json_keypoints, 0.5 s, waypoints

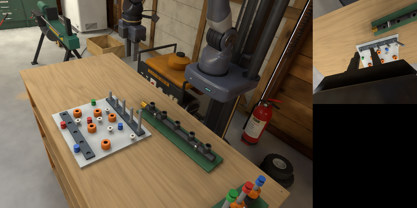R 523 -50 229, -1 0 -100, -1 100 0, 34. Base. Camera 928 588 577, -53 -60 -60, -79 60 10
{"arm": {"points": [524.0, -50.1, 349.0, 523.1, -77.2, 229.0, 522.7, -23.4, 228.9]}, "base": [0.0, 0.0, 0.000]}

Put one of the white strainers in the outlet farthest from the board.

{"arm": {"points": [653.2, 94.8, 291.7, 652.5, 67.6, 171.8, 651.6, 121.5, 171.7]}}
